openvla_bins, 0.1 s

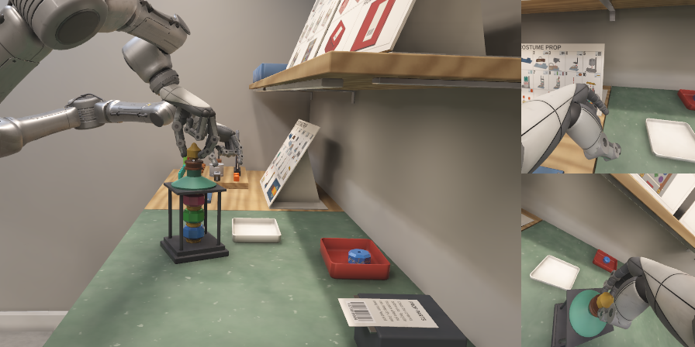R -143 -48 965, -4 98 18, 98 7 -16, 23, tips 15 26 134, 26 65 135, 7 66 134, -11 47 60. L -98 -38 1303, 24 92 -31, -87 6 -48, 40, tips 12 -12 134, 16 -89 135, 7 -47 80, -11 -43 71. Base. Camera 360, 3 -98 -18

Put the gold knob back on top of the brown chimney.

128 128 128 127 160 134 21 128 128 128 128 128 128 128 128 128 128 128 128 128 128 128 128 128 128 98 128 128 128 128 128 128 128 128 128 128 128 128 128 128 128
